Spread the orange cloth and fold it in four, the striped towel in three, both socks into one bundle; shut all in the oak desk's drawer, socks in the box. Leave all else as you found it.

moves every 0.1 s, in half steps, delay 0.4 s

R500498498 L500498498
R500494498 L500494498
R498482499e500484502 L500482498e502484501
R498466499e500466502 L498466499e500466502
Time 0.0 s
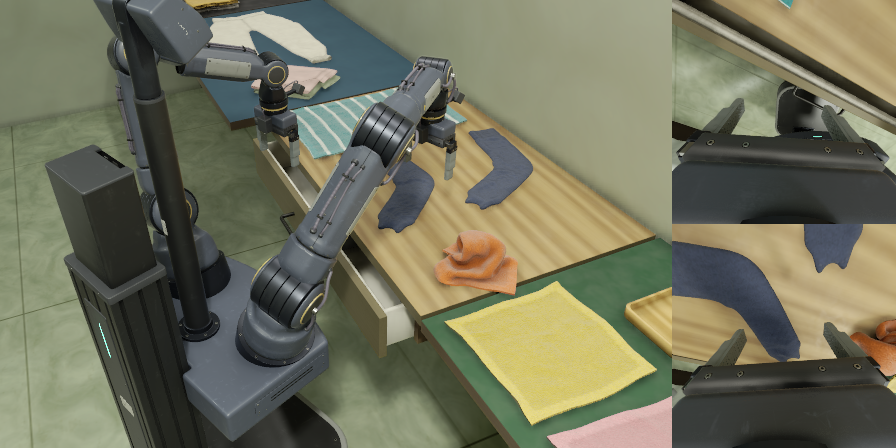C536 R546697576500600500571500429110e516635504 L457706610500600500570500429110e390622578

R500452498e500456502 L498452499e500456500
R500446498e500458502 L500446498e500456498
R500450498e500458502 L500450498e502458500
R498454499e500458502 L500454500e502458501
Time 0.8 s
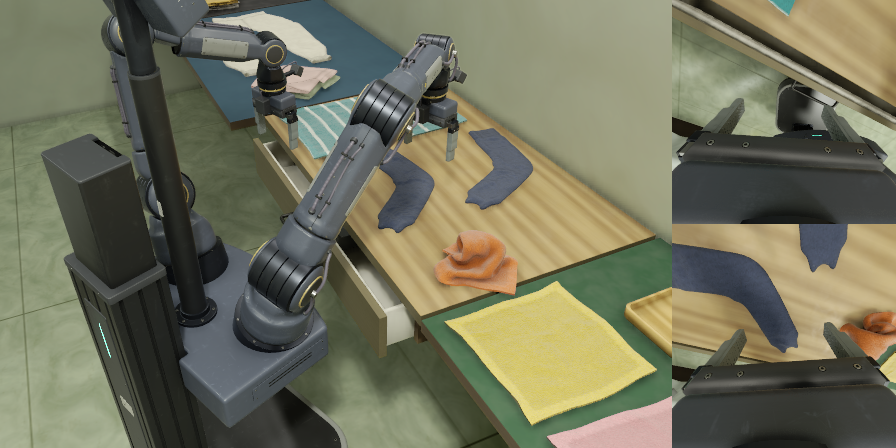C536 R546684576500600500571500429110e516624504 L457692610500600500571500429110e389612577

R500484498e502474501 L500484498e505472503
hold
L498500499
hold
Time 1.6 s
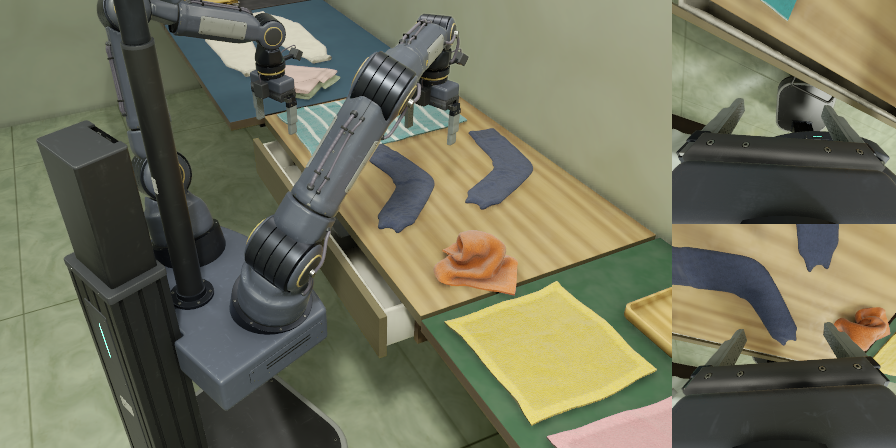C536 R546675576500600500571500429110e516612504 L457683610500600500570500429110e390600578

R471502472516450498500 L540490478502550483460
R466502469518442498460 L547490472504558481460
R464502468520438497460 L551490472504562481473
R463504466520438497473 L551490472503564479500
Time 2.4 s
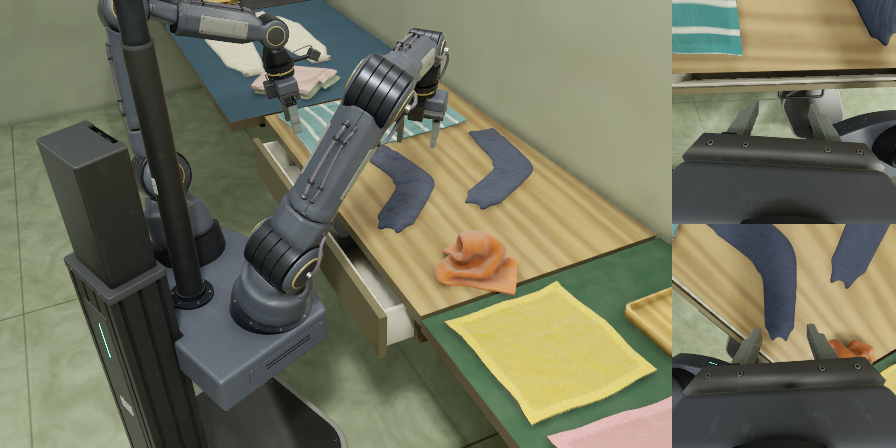C536 R537676568498599517597506477055e513607487 L470681603517599498523494403067e390600578

R466504471518444498500 L543490475502556481500
R474502477512456499500 L533492482501542485500
R482500484508470498500 L522494487502528489500
R490500492504486499500 L509496494501512496500
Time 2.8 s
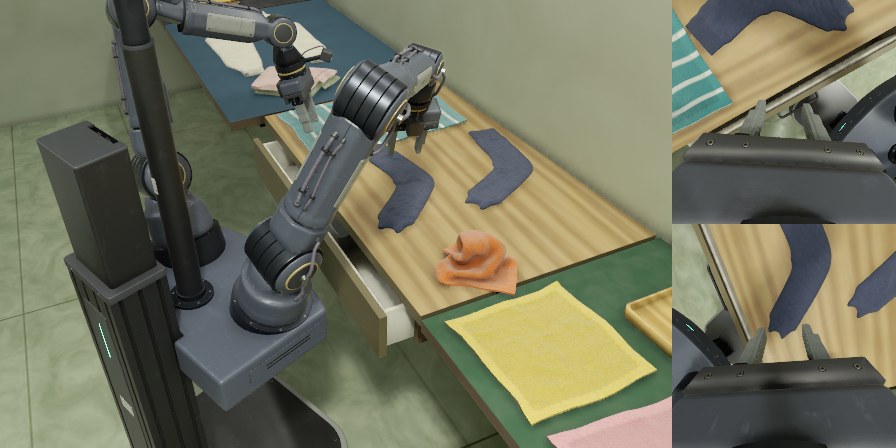C536 R530677561489595529597504523050e509604474 L481679598528595489476496403050e393600580

L501498498500504498500
hold
hold
hold
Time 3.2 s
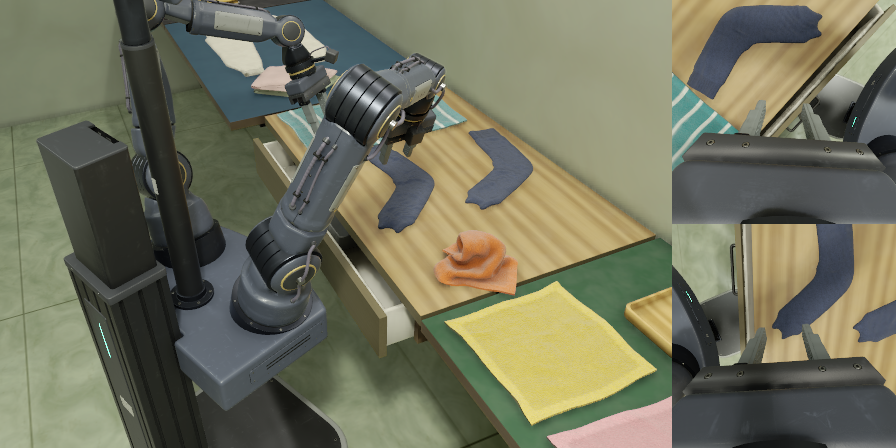C536 R525678557482593532587500549050e506603468 L488677594532593482450500413050e396601583

hold
L498498499
R497496497 L495498497
hold
L498498499
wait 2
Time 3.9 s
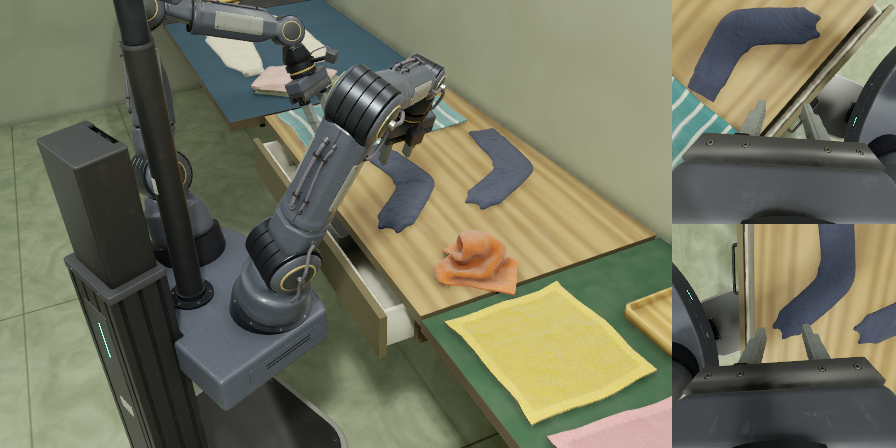C536 R525678557481593532587500550050e506603468 L488677594533593481450500414050e397602584

B501497496
B504490484
R501500498 B507479468
B510468452
B513459440
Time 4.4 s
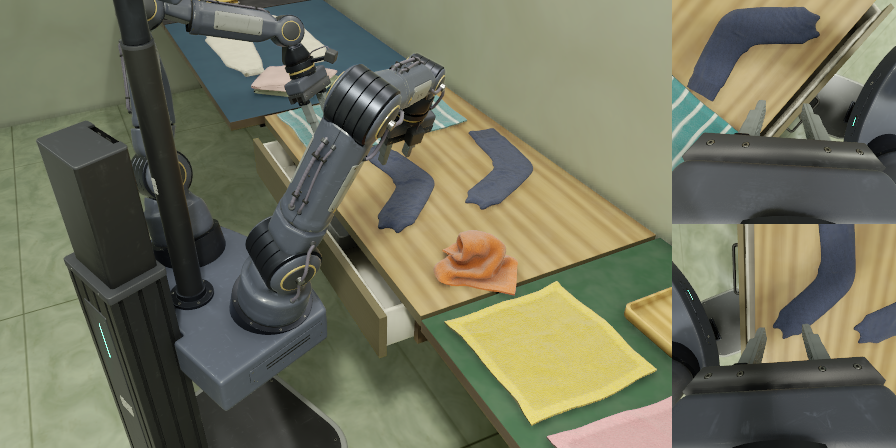C536 R525677556481593532587500550050e506603468 L488677594533593481450500413050e396601583

B514455433
B514454432
B513457435
B511462442
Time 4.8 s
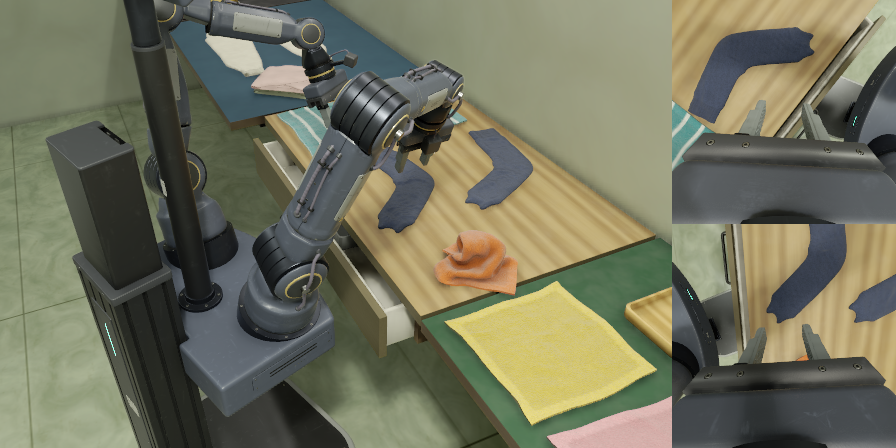C536 R536678544484593534591500542050e510603457 L502677585531592478443500418050e411602582

B509471455
B506481470
B503492487
hold
